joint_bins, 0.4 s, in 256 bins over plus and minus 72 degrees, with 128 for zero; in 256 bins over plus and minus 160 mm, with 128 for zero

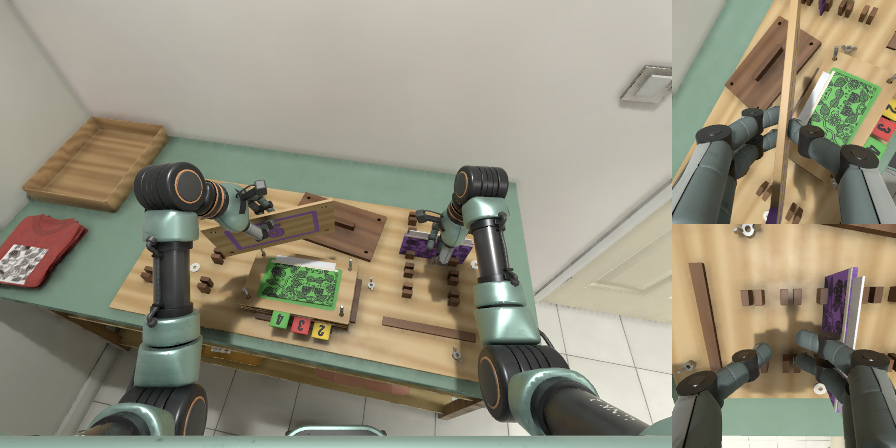R joints 21 3 84 8 -105 11, 525 -236 966, 0 9 -100, 99 -16 -2, 20, tips 0 -19 145, 12 18 147, -12 18 147. L joints 12 -1 114 23 -100 22, 530 138 1094, 38 -40 -83, -92 -29 -28, 0, tips 0 9 144, 12 -7 146, -12 -7 146. Torso joints 890. Base. Head 0 54. Camera 127 -2 1641, 58 0 -81, 0 -100 0

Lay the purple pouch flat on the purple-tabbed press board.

131 135 128 144 127 131 40 128 128 128 128 128 128 128 128 128 117 124 141 125 136 119 0 128 128 128 128 128 128 128 128 128 128 128 128 128 128 128
